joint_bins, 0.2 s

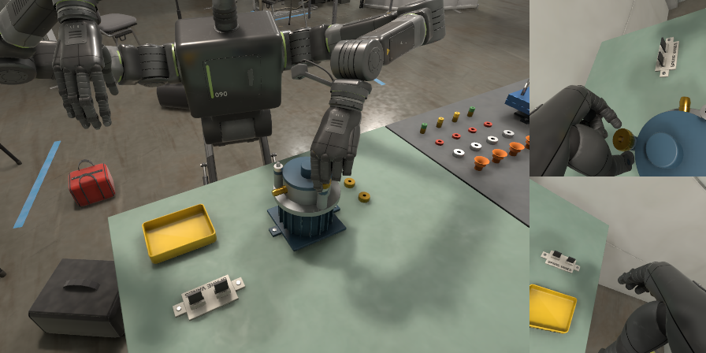R joints 135 58 -77 111 -87 101 -127, 435 -249 1129, 0 0 -100, 100 0 0, 96, tips 15 -12 123, 21 106 124, 4 106 125, -13 107 122, -28 104 102. L joints 128 42 -106 98 98 -56 22, 560 127 981, 0 1 -100, -81 58 0, 19, tips 14 -23 124, 15 -71 125, 6 -43 74, -10 -40 66, -22 -40 58. Torso joints 177. Base. Camera 1037 -51 1417, -76 10 -65, 17 98 -5

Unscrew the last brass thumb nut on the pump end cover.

129 128 127 128 128 128 128 255 128 128 128 128 128 128 128 128 128 128 128 128 128 128 128 88 127 179 100 159 98 26 53 128 128 128 128 128 128 128 128 128 128 128 128 128 128 128 128 128 128 128
